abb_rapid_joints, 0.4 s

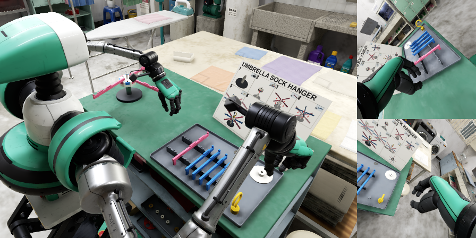R joints 112 114 -69 113 92 -87 9, 333 -527 1132, 0 0 -100, 99 -17 0, 17, tips 15 31 125, 24 63 126, 6 63 126, -10 40 66, -21 39 60. L joints 109 36 -98 106 108 -50 -23, 450 -32 992, 9 1 -100, -5 100 0, 17, tips 15 -31 124, 23 -63 125, 6 -63 125, -10 -40 66, -22 -38 59. Torso joints 237. Base. Camera -106 -647 1578, 56 57 -61, 71 -70 0
T_ROB_R: MoveAbsJ [112.3,113.6,-69.1,113.1,92.3,-87.3,8.8], vmax, fine, tool0;
T_ROB_R: g_MoveTo 17.5;
T_ROB_R: Set_thumb [15.0,30.8,124.6];
T_ROB_R: Set_index [23.8,63.0,125.6];
T_ROB_R: Set_middle [6.3,63.5,125.6];
T_ROB_R: Set_ring [-9.8,40.3,66.1];
T_ROB_R: Set_little [-21.0,38.6,59.9];
T_ROB_L: MoveAbsJ [109.5,35.6,-97.8,105.7,107.7,-50.4,-22.9], vmax, fine, tool0;
T_ROB_L: g_MoveTo 17.3;
T_ROB_L: Set_thumb [15.0,-30.6,124.2];
T_ROB_L: Set_index [23.5,-62.6,124.9];
T_ROB_L: Set_middle [6.3,-63.2,125.5];
T_ROB_L: Set_ring [-9.8,-40.3,65.9];
T_ROB_L: Set_little [-21.7,-38.5,59.1];
Set_torso [236.8];
Set_base [0.0,0.0,0.0];

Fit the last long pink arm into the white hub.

T_ROB_R: MoveAbsJ [112.3,113.6,-69.1,113.1,92.4,-87.3,8.8], vmax, fine, tool0;
T_ROB_R: g_MoveTo 17.6;
T_ROB_R: Set_thumb [15.1,30.6,124.7];
T_ROB_R: Set_ring [-9.9,40.3,66.1];
T_ROB_R: Set_little [-20.8,38.6,60.0];
T_ROB_L: MoveAbsJ [108.4,17.5,-99.0,98.6,105.2,-46.2,-12.3], vmax, fine, tool0;
T_ROB_L: g_MoveTo 17.5;
T_ROB_L: Set_thumb [14.6,-30.6,124.2];
T_ROB_L: Set_index [23.1,-62.8,124.8];
T_ROB_L: Set_middle [6.2,-63.3,125.5];
T_ROB_L: Set_ring [-9.9,-40.5,65.3];
T_ROB_L: Set_little [-21.4,-38.5,59.2];
Set_base [0.0,-0.1,0.0];
